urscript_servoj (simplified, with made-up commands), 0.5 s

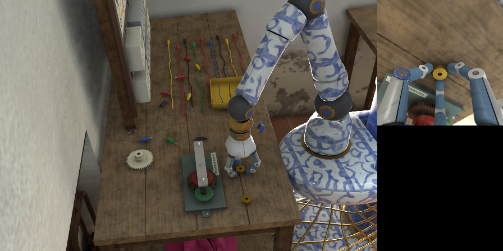R joints 44 15 58 135 -21 39 -61, 364 49 17, 0 0 -100, -1 100 0, 35, tips 0 -25 147, 22 13 146, -22 13 147. Torso joints 399. Base. Camera 605 931 1037, -8 -74 -67, -98 18 -8
servoj([0.7640, 0.2651, 1.0073, 2.3544, -0.3634, 0.6770, -1.0635])
rq_move(192)
set_thumb([0.000, -0.025, 0.147])
set_index([0.022, 0.013, 0.146])
set_middle([-0.022, 0.013, 0.147])
set_torso([0.399])
set_base([0.000, 0.000, 0.0000])

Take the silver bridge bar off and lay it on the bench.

servoj([0.8708, 0.1257, 1.0819, 2.2427, -0.1502, 0.8460, -1.1004])
rq_move(163)
set_thumb([0.000, -0.033, 0.147])
set_index([0.029, 0.017, 0.146])
set_middle([-0.029, 0.017, 0.147])
set_base([0.000, 0.000, 0.0001])
